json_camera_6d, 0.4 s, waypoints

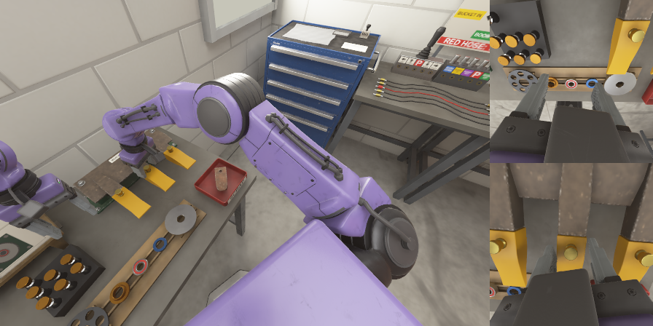R -344 16 630, -18 56 81, 29 -76 59, 50. L -415 139 436, 10 68 73, 68 -58 45, 68. Base. Camera 1431, 0 -61 -79
{"right": {"position": [-0.344, 0.016, 0.630], "rotation": [-0.941, -0.337, 0.022, 0.285, -0.758, 0.586], "gripper": 0.050}, "left": {"position": [-0.415, 0.139, 0.436], "rotation": [-0.725, -0.449, 0.521, 0.681, -0.582, 0.445], "gripper": 0.068}, "base": [0.000, 0.000, 0.000]}

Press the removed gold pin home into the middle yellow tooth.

{"right": {"position": [-0.340, -0.004, 0.599], "rotation": [-0.942, -0.336, 0.023, 0.285, -0.759, 0.585], "gripper": 0.050}, "left": {"position": [-0.416, 0.139, 0.436], "rotation": [-0.725, -0.449, 0.522, 0.681, -0.582, 0.445], "gripper": 0.068}, "base": [0.000, 0.000, 0.000]}
